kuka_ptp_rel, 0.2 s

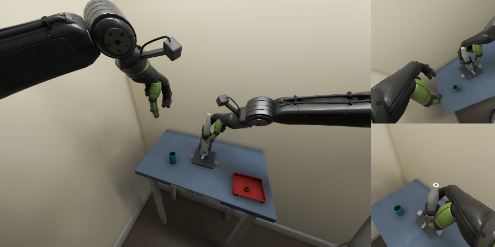R joints -32 121 35 125 78 -37 91, 470 -198 158, 9 48 -87, 98 -20 -1, 49, tips 15 14 124, 24 78 126, 6 79 126, -10 41 62, -22 39 56. L joints 120 20 -84 91 93 -78 45, 468 -28 301, 0 -1 -100, -86 51 0, 52, tips 15 -13 124, 23 -80 125, 6 -80 125, -10 -40 66, -21 -39 59. Torso joints 299. Base. Camera 107 -22 485, 80 -19 -57, -23 -97 0

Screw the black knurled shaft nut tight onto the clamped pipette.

R: PTP_REL {A1 -2.68, A2 -1.80, A3 1.54, A4 -5.65, A5 18.86, A6 3.43, A7 -28.44}
R: GRIP(48.4)
R: SET_thumb({thumb_x -0.1, thumb_y 1.5, thumb_z 0.0})
R: SET_ring({ring_x 0.0, ring_y -0.8, ring_z 1.8})
R: SET_little({little_x -0.8, little_y 0.5, little_z 1.1})
L: PTP_REL {A1 0.03, A2 -0.09, A3 -0.01, A4 -0.04, A5 0.00, A6 -0.02, A7 0.04}
L: GRIP(52.0)
